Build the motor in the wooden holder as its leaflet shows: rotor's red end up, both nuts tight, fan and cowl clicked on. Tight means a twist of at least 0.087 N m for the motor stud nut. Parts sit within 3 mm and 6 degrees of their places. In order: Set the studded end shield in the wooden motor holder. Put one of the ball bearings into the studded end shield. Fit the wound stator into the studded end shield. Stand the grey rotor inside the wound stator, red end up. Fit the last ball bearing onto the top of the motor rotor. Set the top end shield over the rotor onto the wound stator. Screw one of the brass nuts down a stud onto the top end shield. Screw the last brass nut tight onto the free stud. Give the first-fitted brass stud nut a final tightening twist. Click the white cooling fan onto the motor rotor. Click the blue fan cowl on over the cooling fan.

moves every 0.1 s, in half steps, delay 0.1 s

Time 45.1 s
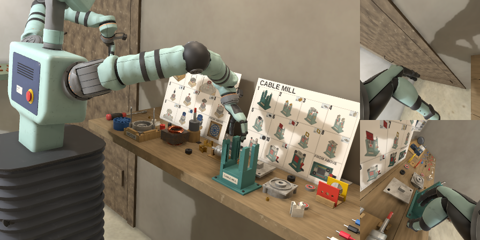C519 R559624578495600505550507414044t513512605i518567605m504568605e513549539 L422589725500600500513500401081t513510603i518411604m503410605e351532698

R573498417498482494500
R571500416498482494500
R566504416497484497500
R565504412498484496500
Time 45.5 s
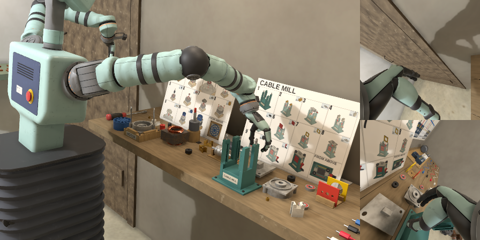C519 R575624560496600503561505421044t513512605i518567605m504568605e512551529 L422589725500600500513500401081t513510603i518411604m503410605e351532698

R562508411498482496500
R560512412498482496500
R560516410498484494500
R556522411498484494500
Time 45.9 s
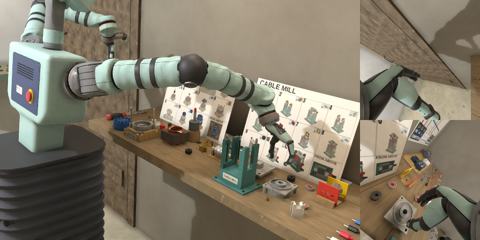C519 R589627540497600501571503429044t513512605i518567605m504568605e511556523 L422589725500600500513500401081t513510603i518411604m503410605e351532698

R552532413498484496500
R548542419500484496500
R539554434500488496500
R528562449498490496500
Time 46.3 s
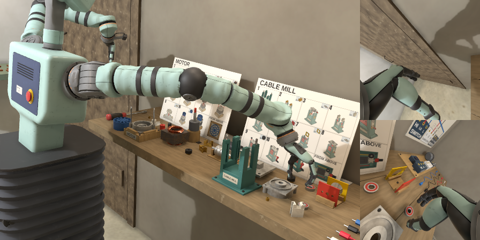C519 R600636522498600500578502438044t513512605i518567605m504568605e512565522 L422589725500600500513500401081t513510603i518411604m503410605e351532698

R514552472498494496500
R504534490
R499516498
hold
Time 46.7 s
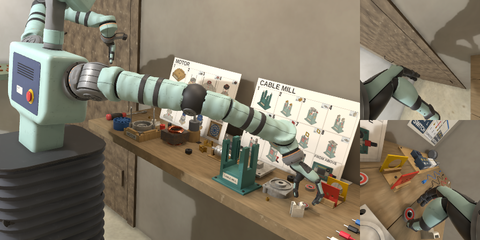C519 R604646516499600500581500441044t513512605i518567605m504568605e514577526 L422589725500600500513500401081t513510603i518411604m503410605e351532698

hold
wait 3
R496494502
R493494505
hold
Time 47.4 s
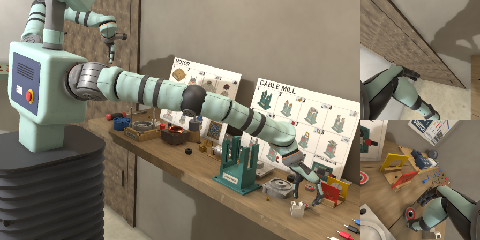C519 R604646516500600500581500441044t513512605i518567605m504568605e514578526 L422589725500600500513500401081t513510603i518411604m503410605e351532698

hold
hold
R496500502
R496506502
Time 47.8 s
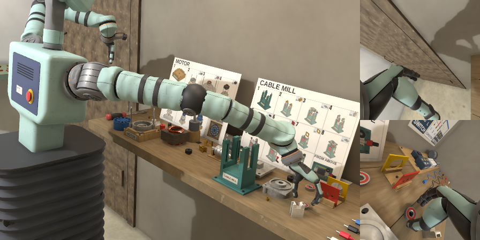C519 R603646517500600500581500441044t513512605i518567605m504568605e514577526 L422589725500600500513500401081t513510603i518411604m503410605e351532698

R496510502
R496512500
R497512499
R496510500
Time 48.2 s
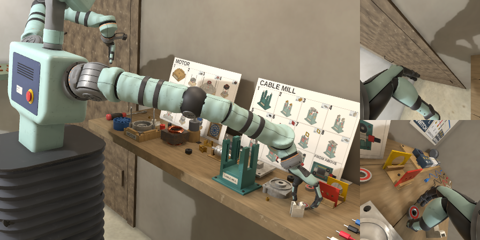C519 R603650517500600500581500441044t513512605i518567605m504568605e514580527 L422589725500600500513500401081t513510603i518411604m503410605e351532698

R496504500
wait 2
R496496502
hold
Rt500505500i500497500m500497500
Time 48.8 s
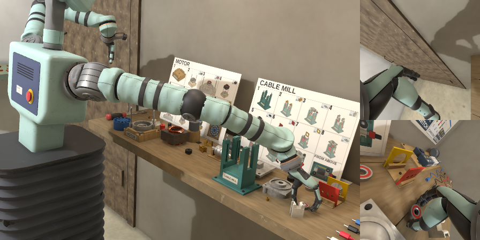C519 R603651517500600500581500441044t513512605i518567605m504568605e514582528 L422589725500600500513500401081t513510603i518411604m503410605e351532698

Rt500507500i500495500m500495500
Ri500495500
Rt500506500i500495500m500495500
Rt500505500i500495500m500495500
Rt500505500i500495500m500495500
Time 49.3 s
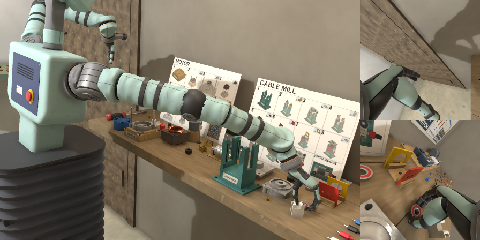C519 R603651517500600500581500441032t513518605i517562605m504563605e514582528 L422589725500600500513500401081t513510603i518411604m503410605e351532698

Rt500501500i500497500m500495500
Rt500504499m499500500
Rt501509498i500496499m500499500
Rt501511497i500495498m500500499
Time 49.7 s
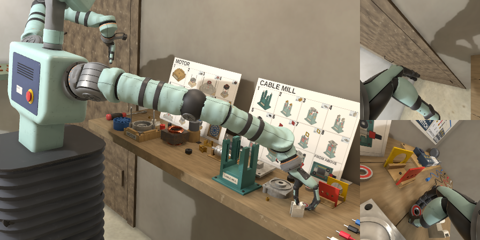C519 R603651517500600500581500441028t513520605i518559606m503560606e514582528 L422589725500600500513500401081t513510603i518411604m503410605e351532698

Ri500494499m500497499
Ri500493499m500496499
R496494500
R496482500
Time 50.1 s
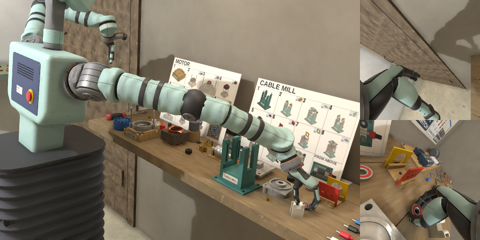C519 R603651517500600500581500441026t513521604i518560606m503560605e514582528 L422589725500600500513500401081t513510603i518411604m503410605e351532698

R496464500
R497438499
R496414500
R490398507
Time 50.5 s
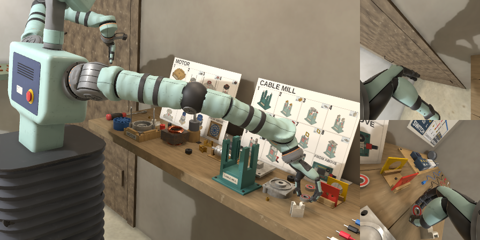C519 R604642517500600499581500441026t513521604i518559606m503560605e514576525 L422589725500600500513500401081t513510603i518411604m503410605e351532698

R481392512
R464400528
R450412545501502502500
R437426557501504502500
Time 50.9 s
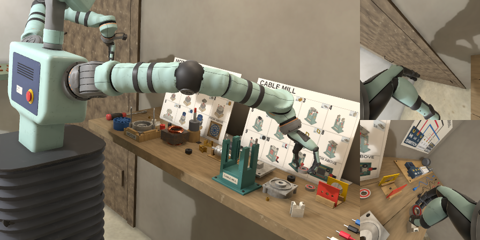C519 R599621522500600500581499441026t513521604i518559606m503560605e510559517 L422589725500600500513500401081t513510603i518411604m503410605e351532698

R430438564
R427448568500502500500
R424456571501504502500
R421462575
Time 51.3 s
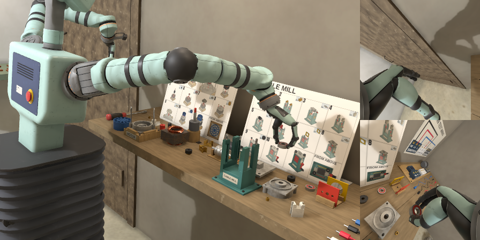C519 R584608536501600500579499439026t513521604i518559606m503560605e504550509 L422589725500600500513500401081t513510603i518411604m503410605e351532698

R421466575501502502500
R421470575501504502500
R419474575
R420476577499502503500
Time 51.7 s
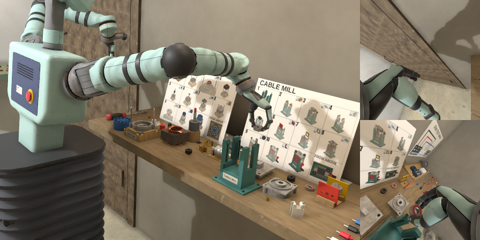C519 R567602552501600500578499437026t513521604i518559606m503560605e502547508 L422589725500600500513500401081t513510603i518411604m503410605e351532698

R420478577499502503500
R417482576499504503500e512474545
R417486576501504502500
R418486578501504502500
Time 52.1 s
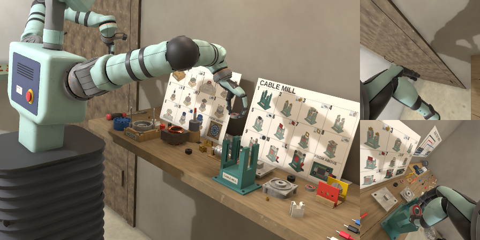C519 R550598569501600500576499435026t513521604i518559606m503560605e504543514 L422589725500600500513500401081t513510603i518411604m503410605e351532698

R417490576
R417492576499502503500
R419494575499504503500
R418496578
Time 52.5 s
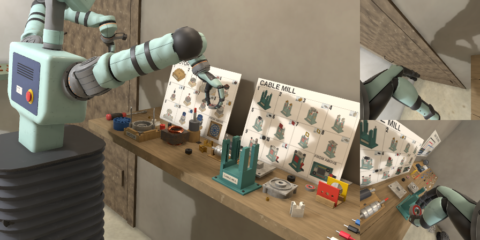C519 R533596586501600499575499434026t513521604i518559606m503560605e507538527 L422589725500600500513500401081t513510603i518411604m503410605e351532698

R418498578501502502500
R417502576501504502500
R417504576
R417506576501502502500t500509498
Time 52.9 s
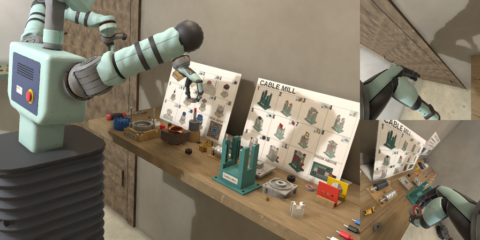C519 R515597603501600499573499432026t513521604i518559606m503560605e508535546 L422589725500600500513500401081t513510603i518411604m503410605e351532698

R419510575501502502500
R419514575501504502500e484520600
R419516575
R418520574501502502500e463514598
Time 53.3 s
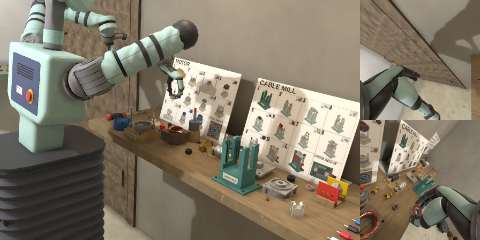C519 R498599620501600499572499430026t513521604i518559606m503560605e505536568 L422589725500600500513500401081t513510603i518411604m503410605e351532698

R420526573501502502500
R419532571501504502500
R423540569
R428550565503502503500
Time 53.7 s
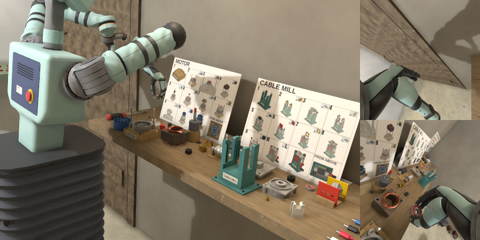C519 R481606637501600498570498429026t513521604i518559606m503560605e496540589 L422589725500600500513500401081t513510603i518411604m503410605e351532698

R435562558
R451576543503502501500
R466586527e476576541
R481584512e490576524
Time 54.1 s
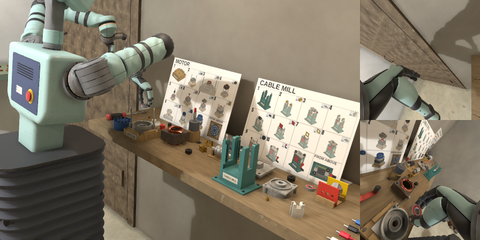C519 R470621649501600499569499428026t513521604i518559606m503560605e486552604 L422589725500600500513500401081t513510603i518411604m503410605e351532698

R494574500e500568511
R498556496e499546507
R498536496e498530505
R497516497
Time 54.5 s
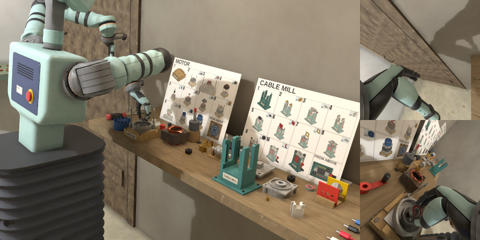C519 R468635650500600499569499428026t513521604i518559606m503560605e485565608 L422589725500600500513500401081t513510603i518411604m503410605e351532698

hold
hold
hold
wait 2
R502498495
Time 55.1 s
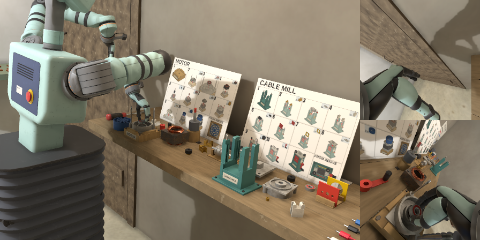C519 R468637650500600500569500428026t513521604i518559606m503560605e485567608 L422589725500600500513500401081t513510603i518411604m503410605e351532698

hold
R502498495
hold
hold
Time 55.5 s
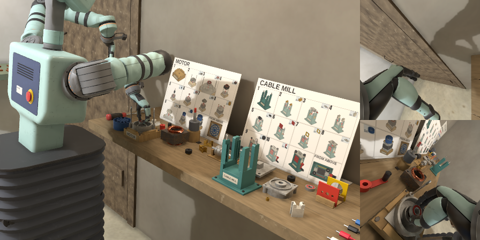C519 R469637649500600500569500428026t513521604i518559606m503560605e486567608 L422589725500600500513500401081t513510603i518411604m503410605e351532698

R498498496497500499500
R497502497494500496500
R499506498
R499508498
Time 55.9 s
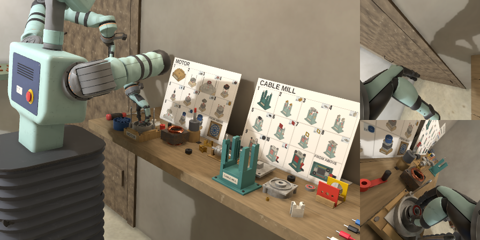C519 R468638649502600497569497428026t513521604i518559606m503560605e484567609 L422589725500600500513500401081t513510603i518411604m503410605e351532698

R499508498
R500508496
R500504496
hold
